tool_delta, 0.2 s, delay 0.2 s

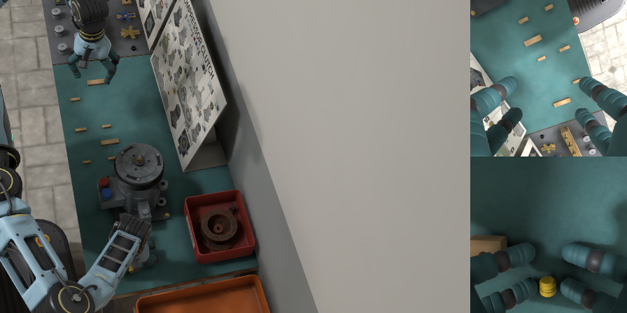R -59 1557 698, -4 99 10, 95 0 32, 21, tips 19 -18 109, 19 19 109, -19 19 109, -19 -18 109. L -183 1302 1102, 0 100 0, -99 0 15, 58, tips 19 37 131, 19 -37 131, -19 -36 132, -19 37 131. Base. Camera 1553, 11 82 55, 99 -13 0

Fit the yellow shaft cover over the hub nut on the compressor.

R500500500500500500486t500508500i500493500m500493500r500507500 L500500500500500500501i500499500m500500500r500500501 B500500500
